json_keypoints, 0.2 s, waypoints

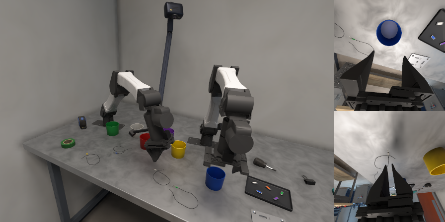R 355 106 59, 5 35 -94, -99 14 0, 13. L 393 357 115, 3 -1 -100, 0 100 -1, 75. Camera 919 284 507, -90 -23 -37, -27 96 6
{"right": {"points": [348.8, 64.5, 171.4, 371.1, 103.6, 58.9, 338.1, 108.4, 58.9]}, "left": {"points": [388.7, 357.5, 234.4, 393.0, 404.4, 114.3, 392.8, 309.4, 114.8]}}

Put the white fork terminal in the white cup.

{"right": {"points": [350.1, 67.4, 153.6, 372.6, 105.6, 40.8, 339.9, 111.2, 41.1]}, "left": {"points": [388.9, 357.3, 234.4, 393.1, 404.1, 114.2, 392.8, 309.1, 114.7]}}
